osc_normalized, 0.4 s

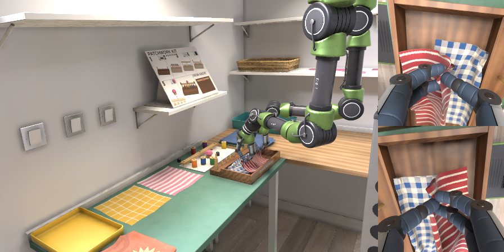R 473 -126 80, 0 1 -100, -100 -1 0, 0, tips 0 -11 141, 12 0 142, -12 -4 144. L 472 41 81, 0 0 -100, 100 1 0, 0, tips 0 7 141, 12 -3 145, -12 -4 140. Base. Camera -180 1299 670, 60 -75 -28, -79 -61 -6

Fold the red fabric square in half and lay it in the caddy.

[0.044, 0.001, -0.025, 0.000, 0.000, 0.000, 1.00, 0.000, 0.000, 0.000, 0.000, 0.000, 0.000, 0.000, 0.000, 0.000, 0.044, 0.002, -0.032, 0.000, 0.000, 0.000, 1.00, 0.000, 0.000, 0.000, 0.000, 0.000, 0.000, 0.000, 0.000, 0.000, 0.000, 0.000, 0.000]
